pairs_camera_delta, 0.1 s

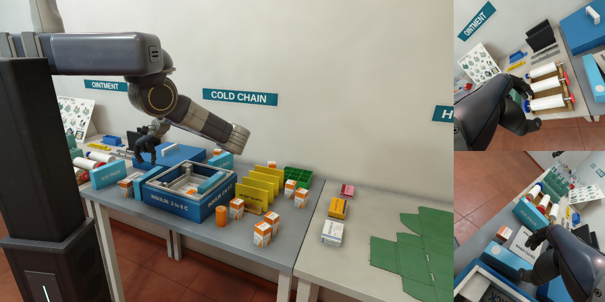R -337 42 1106, 1 93 37, -92 -14 37, 46, tips 15 16 124, 23 77 126, 7 77 125, -10 40 66, -21 39 59. L -741 -71 1115, 1 93 37, -13 36 -92, 48, tips 15 -15 124, 23 -78 125, 6 -78 125, -10 -40 66, -21 -39 60. Base. Camera 589, 0 -93 -36

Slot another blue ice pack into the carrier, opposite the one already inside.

R: position x=+1 y=+0 z=+2 rotation rx=-0.1 ry=+0.0 rz=+0.1 grip=-1 thumb thumb_x=+0 thumb_y=+0 thumb_z=+0 index index_x=+0 index_y=+0 index_z=+0 ring ring_x=+0 ring_y=+0 ring_z=+0 little little_x=+0 little_y=+0 little_z=+0 | L: position x=+2 y=+0 z=+2 rotation rx=-0.1 ry=-0.1 rz=+0.2 grip=+1 thumb thumb_x=+0 thumb_y=+1 thumb_z=+0 index index_x=+0 index_y=+0 index_z=+0 middle middle_x=+1 middle_y=+0 middle_z=+0 ring ring_x=+0 ring_y=+0 ring_z=+1 little little_x=+1 little_y=+0 little_z=+0 | base forward=-1 left=+0 turn_left=+0.2
